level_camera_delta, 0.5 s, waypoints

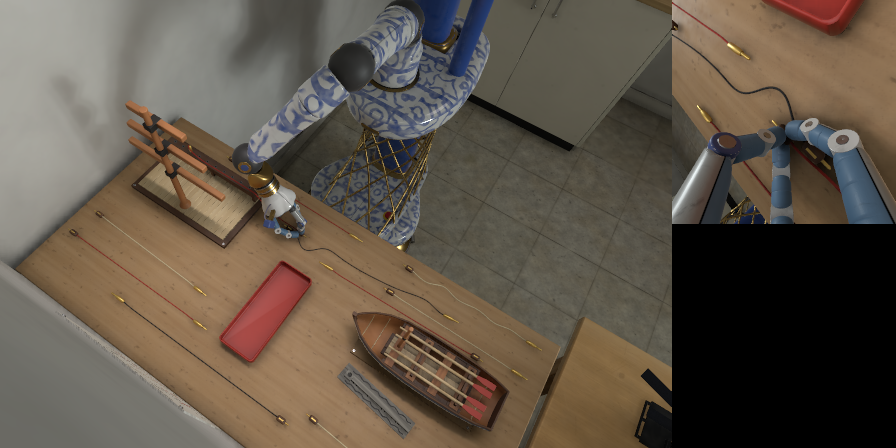R -38 1134 580, 48 82 -32, -68 57 46, 5, tips 0 -7 144, 12 3 146, -12 3 145. Base. Camera 1152, 5 88 47, 100 -6 0

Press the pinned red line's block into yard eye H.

R500468500500500500495t500508496i482493490m518493490
